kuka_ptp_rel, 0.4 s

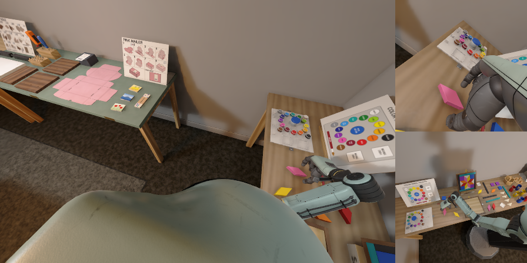R joints 44 24 100 30 -99 -45, 557 -306 81, 0 0 -100, 98 21 0, 46, tips 20 11 149, 20 100 150, 8 53 90, -13 48 80. Torso joints 576. Base. Camera 90 36 765, 49 29 -82, 51 -86 0

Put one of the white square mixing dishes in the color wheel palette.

PTP_REL {A1 -0.10, A2 0.05, A3 -0.06, A4 -0.06, A5 0.02, A6 0.07}
GRIP(46.2)
SET_base({forward -64.9, left 0.0, turn_left 0.00})
